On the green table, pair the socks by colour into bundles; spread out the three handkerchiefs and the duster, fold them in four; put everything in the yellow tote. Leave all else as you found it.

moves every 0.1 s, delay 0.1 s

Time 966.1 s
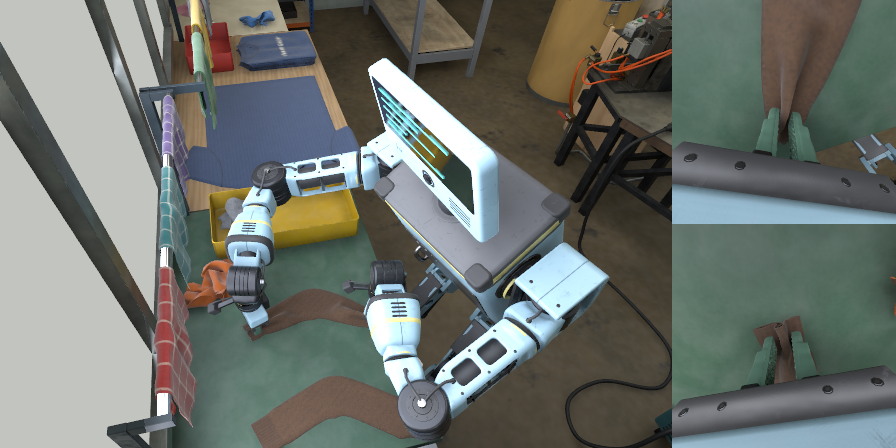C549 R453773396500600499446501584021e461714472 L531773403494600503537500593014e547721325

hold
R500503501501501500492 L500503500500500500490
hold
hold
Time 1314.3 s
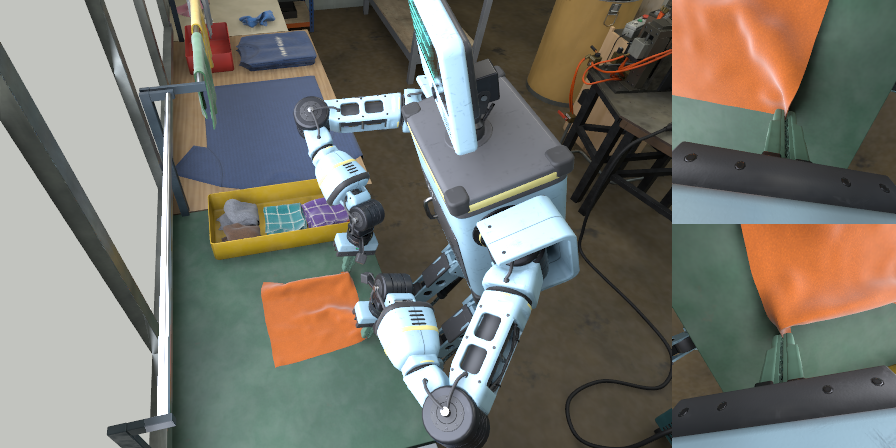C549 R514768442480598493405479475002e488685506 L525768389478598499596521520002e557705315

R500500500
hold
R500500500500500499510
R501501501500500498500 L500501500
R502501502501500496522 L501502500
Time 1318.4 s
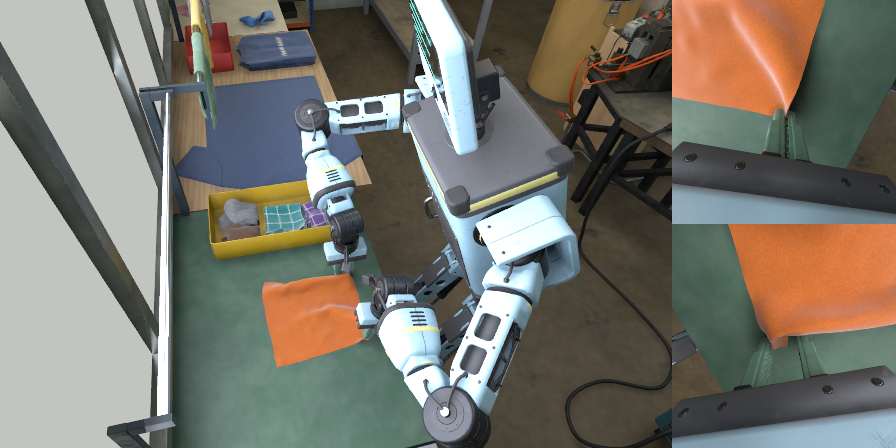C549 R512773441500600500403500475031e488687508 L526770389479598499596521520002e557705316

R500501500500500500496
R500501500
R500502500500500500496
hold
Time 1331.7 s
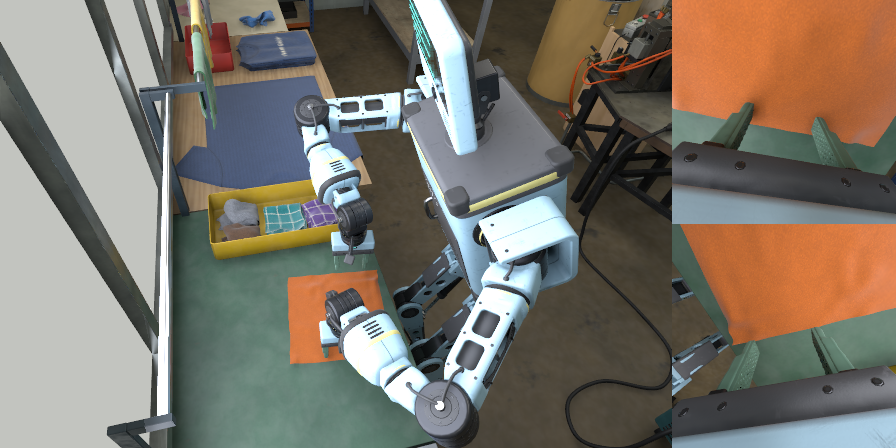C549 R515763440500600501400500490066e488685507 L510773379500600500599500512073e553702317

R479513493
R483517495
R487515496
R492512498
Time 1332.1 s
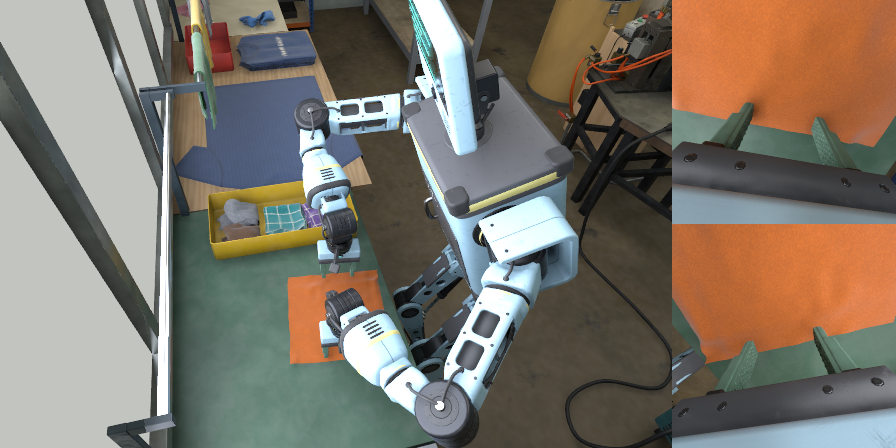C549 R507769437500600500400500490070e488687506 L510773379500600500599500512073e553702317

R496507499
R498502499500500501503
hold
R500500500
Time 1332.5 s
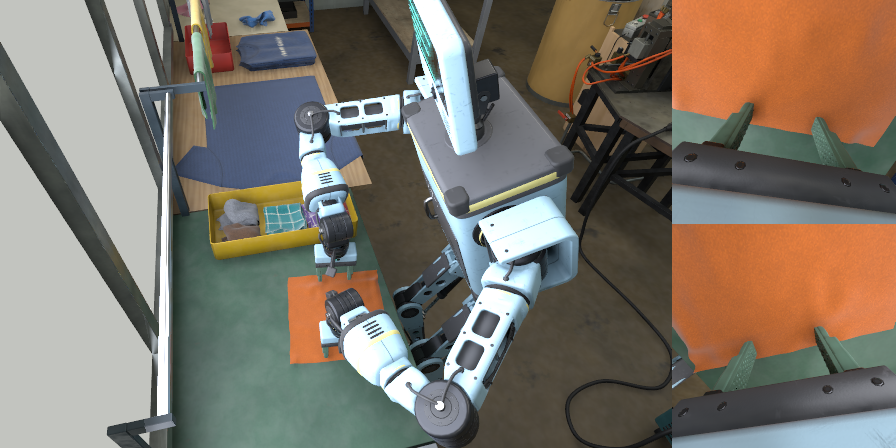C549 R505771436500600500400500490073e488689506 L510773379500600500599500512073e553702317

hold
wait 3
R500502500
R500503500
R500503500
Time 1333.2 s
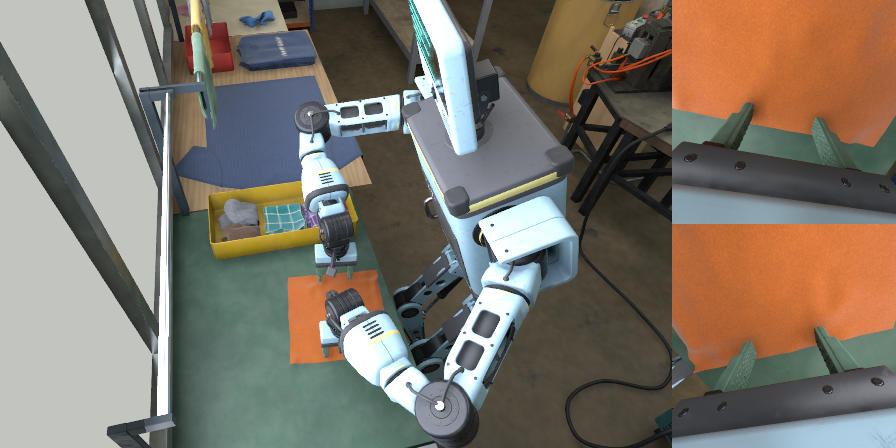C549 R505772436499600500401499490073e488689506 L510773379500600500599500512073e553702317

R500503499
R500503499
R500503500
R500503500500500499497
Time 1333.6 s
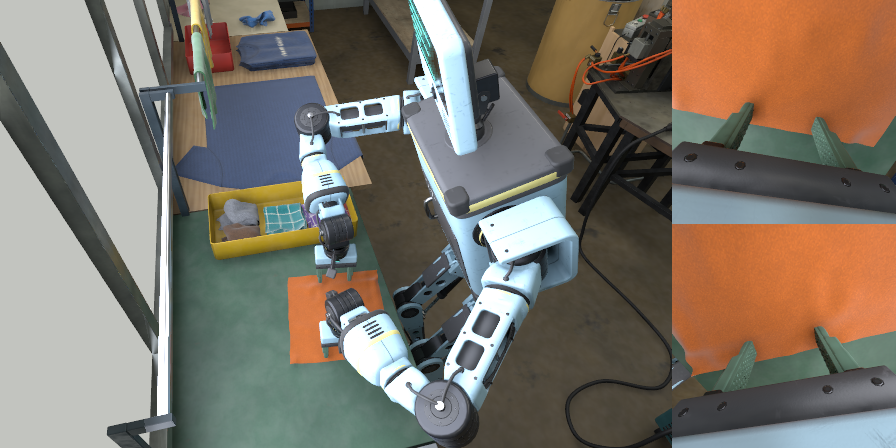C549 R505773436499600500400499490073e488689506 L510773379500600500599500512073e553702317

R499504502500500499496 L500503500
R496504504 L497503502
R494503506500500501503 L495503504
R493503507 L494503506
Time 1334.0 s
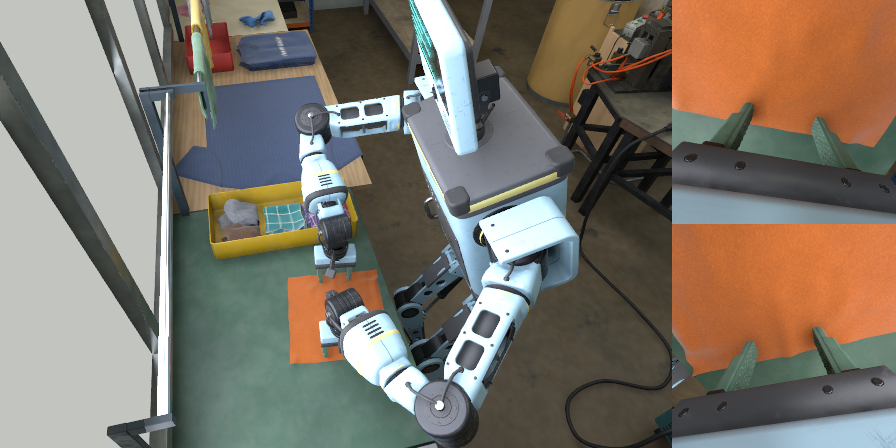C549 R505773436501600500401501490069e488690506 L509773379500600499599500512073e552702317

R494503507 L494503506
R493503506 L495503506
R493503506 L495503506
R493503506 L494503506
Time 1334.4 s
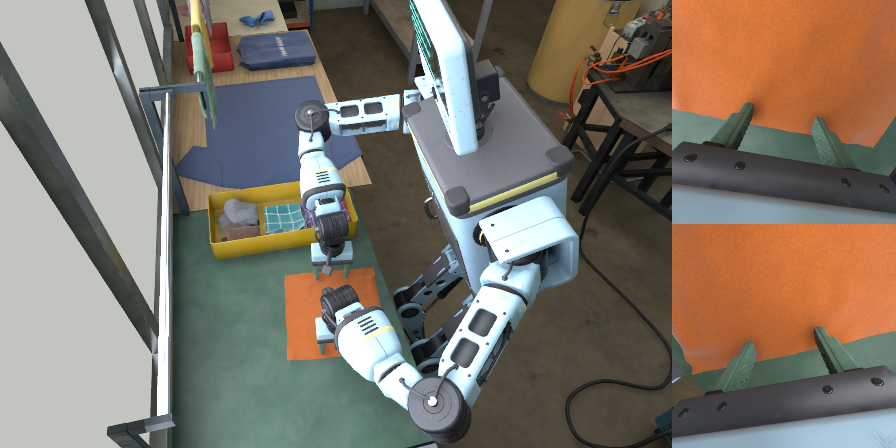C549 R503773439500600500400500490073e488689509 L507773382500600499599500512073e550703319

R494503507 L494503506
R493503507 L494502505
R493503507 L494502505
R493503506 L494503506
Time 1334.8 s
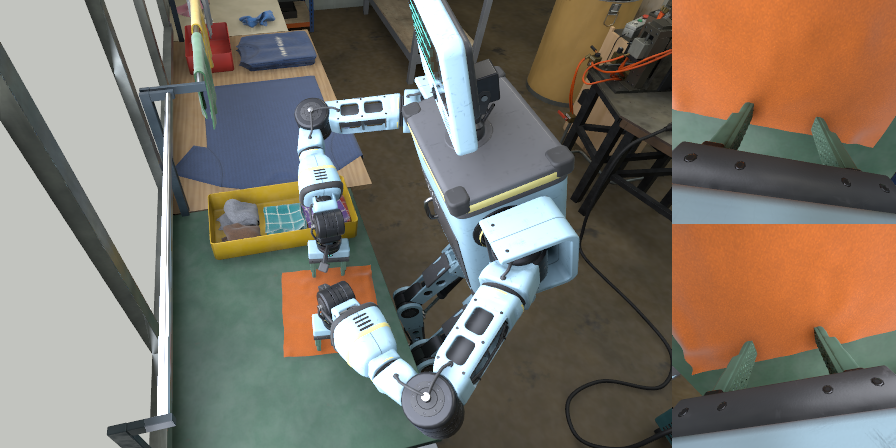C549 R501773441500600500400500490073e488689512 L505773384501600499599500512073e547704321

R494503506 L495503506
R494503507 L495503506
R493503507 L494502505
R493503506 L494503505
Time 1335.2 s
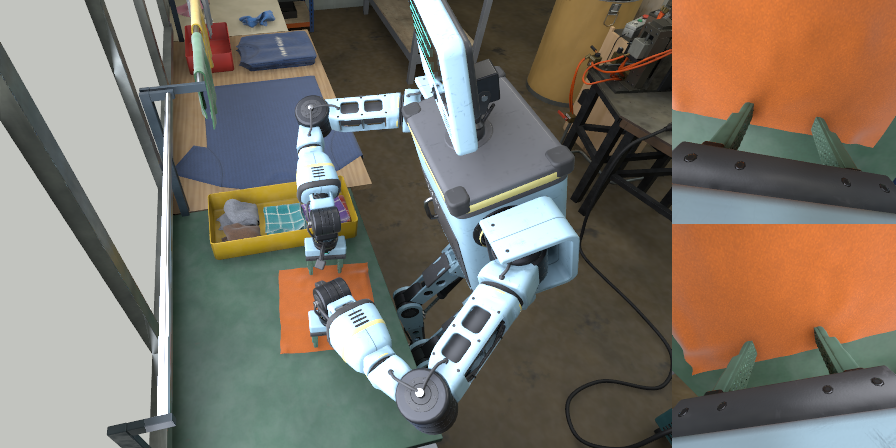C549 R499773443500600500400500490072e488689514 L503773386500600499599500512073e545704323

R493503506 L494503505
R493503507 L494503506
R494503506 L495503505
hold
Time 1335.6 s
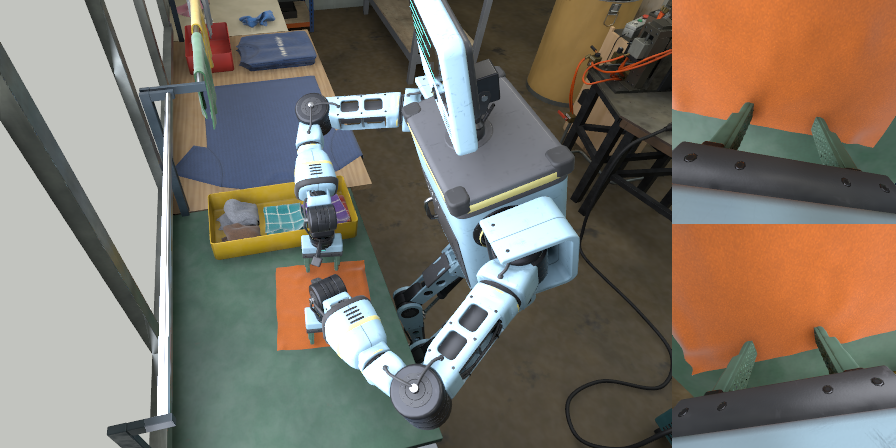C549 R496773446501600500400500490073e488688517 L500773389500600499599500512073e542705326

hold
L500502500
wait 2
R500497501501500501497 L500497500500500500497
R500491501501500501493 L501491500500500500492
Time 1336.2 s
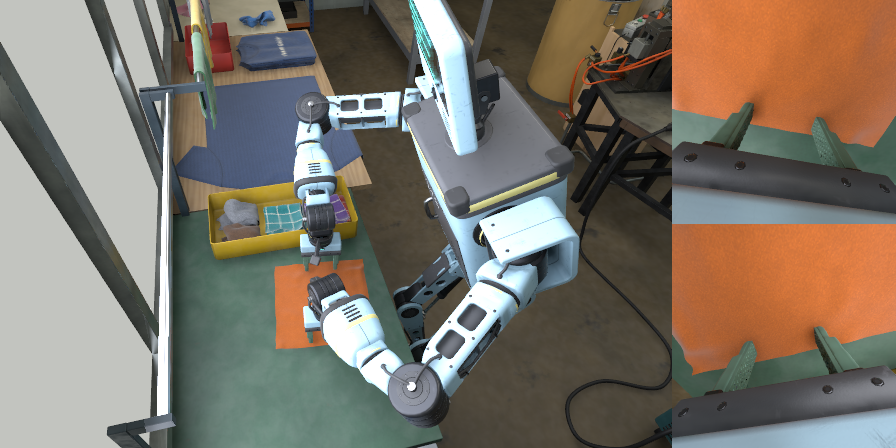C549 R495773446500600500400500490071e489688517 L500773389500600499599500512073e542705326

R502485500 L503485501
R506483502500500500493 L507483502500500500494
R514486502 L514486503
R520489501500500500493 L520489503500500500492
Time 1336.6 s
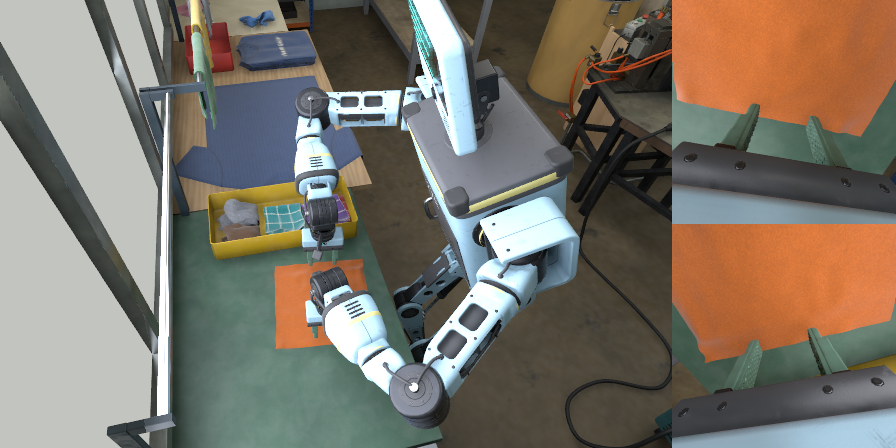C549 R497767447500600501400500490059e488685518 L502767390500600499599500511059e542703325

R526492501e500495498 L527492504
R531494501500500500493e500496496 L531494505500500500494
R532497500e499500494 L532497505
R531500500500500500497e499504492 L531500504501500499496
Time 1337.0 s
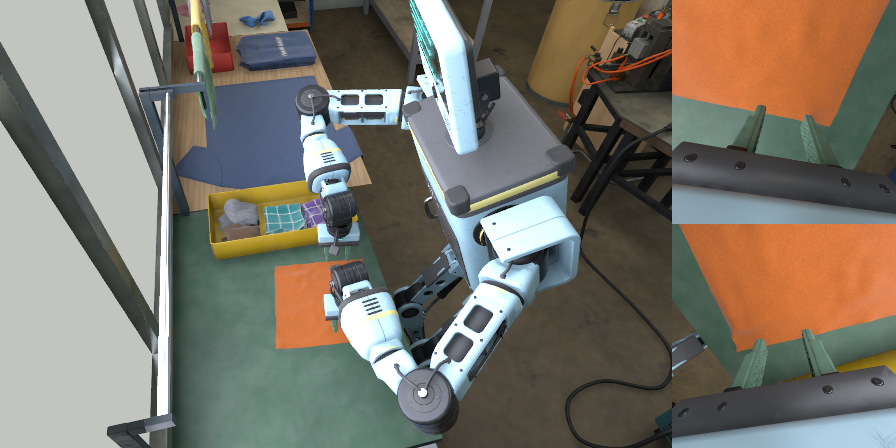C549 R509763448499600500400499490045e488683518 L514763392500600499599500512045e545702322

R528502501e499504492 L526501503
R524502501 L521501503500501500500
R518503501 L517503503500501500500
R513502500 L512503502
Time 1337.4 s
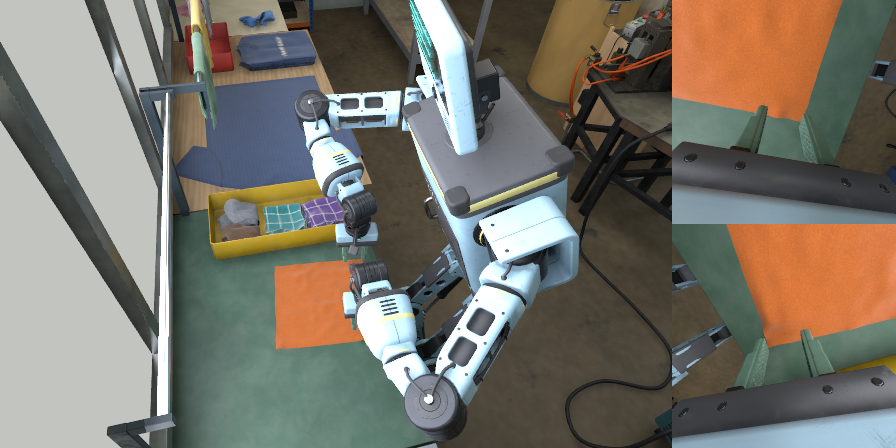C549 R520764448499600500400499490042e488685514 L524764394500600500599500511041e549703320

R507502500 L506502501
hold
L500500500
hold
hold
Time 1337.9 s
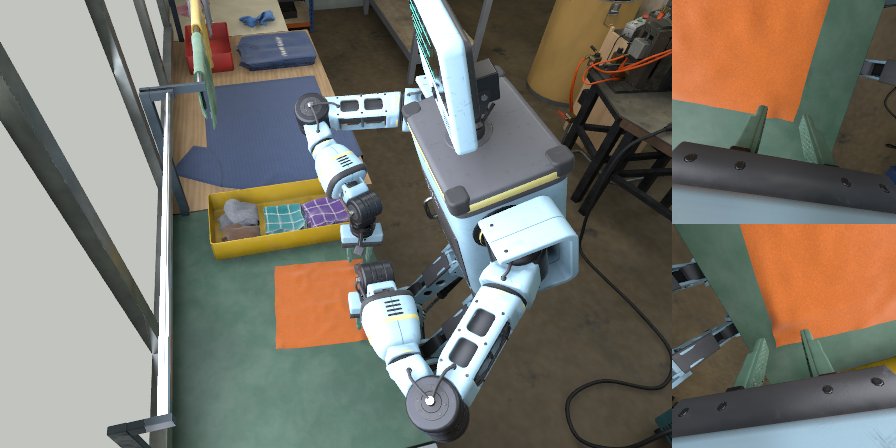C549 R523765448499600500400499490042e488686513 L527764394500600500599500511041e550704320

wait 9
R500503500500499500497 L501503501500501500497
R501507501 L502507501
R501511502 L503511500
R500513503 L504513500
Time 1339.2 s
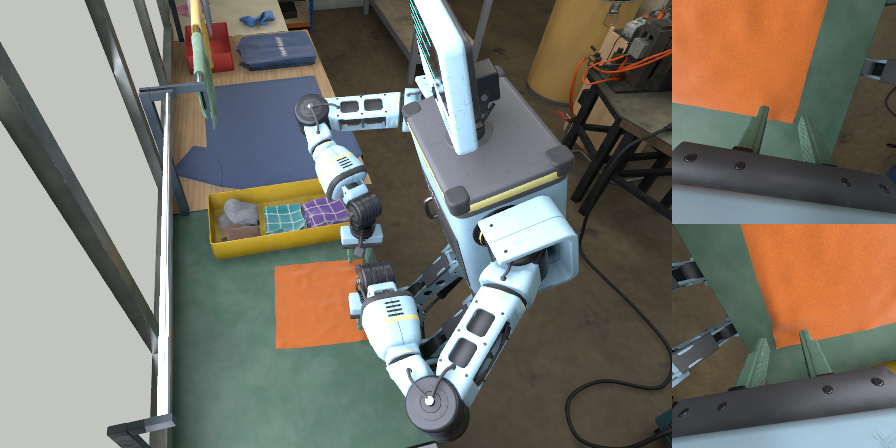C549 R523767449499600500401499489039e488687513 L527766394500600500600500510038e550705320

R500511503500500499500 L503512500
R500508502 L502509501
R500504501
L501501500
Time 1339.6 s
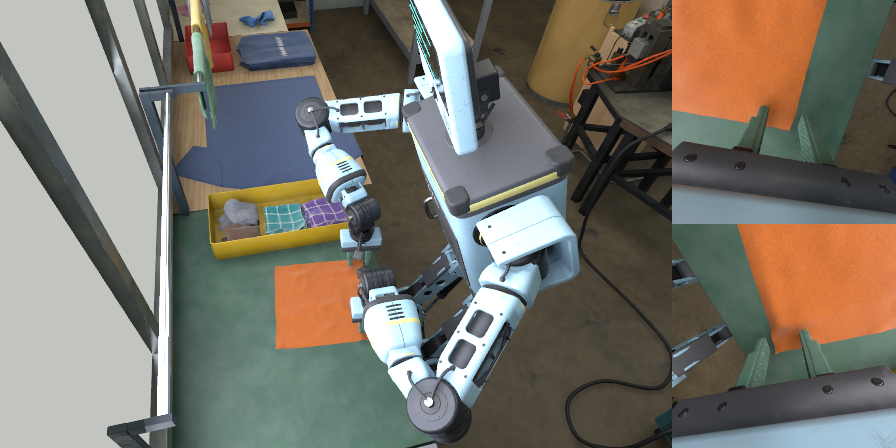C549 R523771450500600500401500489039e489690514 L528771394500600500600500510038e551707320

L500500500
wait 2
R500501500 L500501500
R500502500 L500502500
R500503500 L500503500
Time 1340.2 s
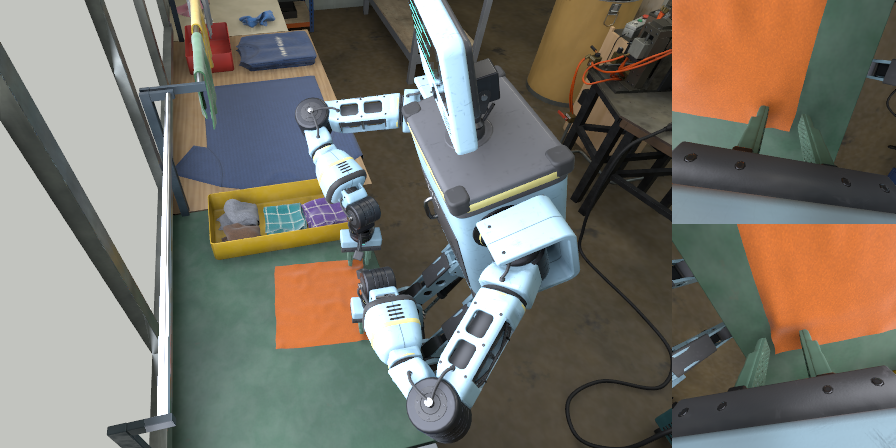C549 R523771450500600500401500489039e489690514 L528771394500600500600500510038e551708320

R500503500
L500502500
R500502500 L500502500
R500503500 L500503500
